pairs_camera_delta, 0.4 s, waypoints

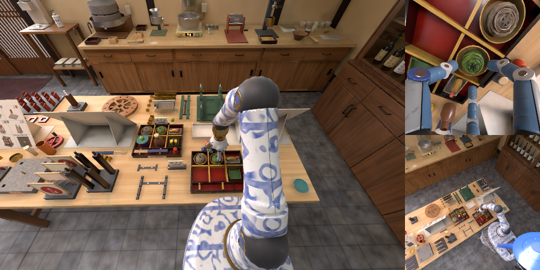R 82 103 874, 1 63 78, -5 -78 63, 55, tips 0 -36 147, 31 18 146, -30 18 146. Base. Camera 825, 0 -63 -77

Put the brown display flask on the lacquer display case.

position x=+1 y=-5 z=-7 rotation rx=-0.1 ry=+0.0 rz=+0.0 grip=-4 thumb thumb_x=+0 thumb_y=+3 thumb_z=+0 index index_x=-2 index_y=-1 index_z=+0 middle middle_x=+2 middle_y=-1 middle_z=+0
